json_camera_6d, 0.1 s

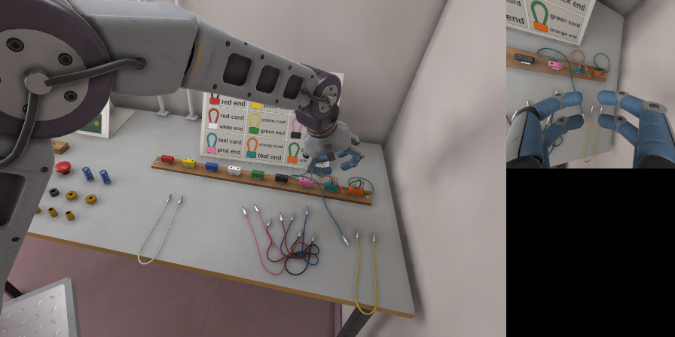R 194 -10 682, 39 48 79, 92 -26 -30, 18, tips 18 -17 131, 18 17 131, -18 18 130, -18 -18 130. Camera 622, 3 -74 -67
{"arm": {"position": [0.194, -0.010, 0.682], "rotation": [-0.063, -0.839, 0.541, 0.918, -0.261, -0.298], "gripper": 0.018, "thumb": [0.018, -0.017, 0.131], "index": [0.018, 0.017, 0.131], "middle": [-0.018, 0.018, 0.130], "ring": [-0.018, -0.018, 0.130]}}

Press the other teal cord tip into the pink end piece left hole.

{"arm": {"position": [0.202, 0.008, 0.672], "rotation": [-0.140, -0.732, 0.667, 0.960, -0.267, -0.091], "gripper": 0.018, "thumb": [0.018, -0.017, 0.131], "index": [0.018, 0.017, 0.130], "middle": [-0.018, 0.018, 0.130], "ring": [-0.018, -0.018, 0.130]}}
